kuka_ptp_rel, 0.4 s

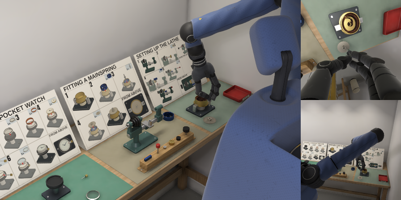R joints 122 41 -138 103 -80 19 -115, 694 -433 132, -22 -24 -95, -20 -94 28, 0, tips 0 -8 176, 15 9 178, -15 5 177. Torso joints 752. Base. Camera -581 977 1269, 66 -54 -52, -63 -77 0

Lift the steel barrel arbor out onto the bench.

PTP_REL {A1 -3.00, A2 0.67, A3 0.23, A4 1.83, A5 1.98, A6 -2.94, A7 2.64}
GRIP(0.1)
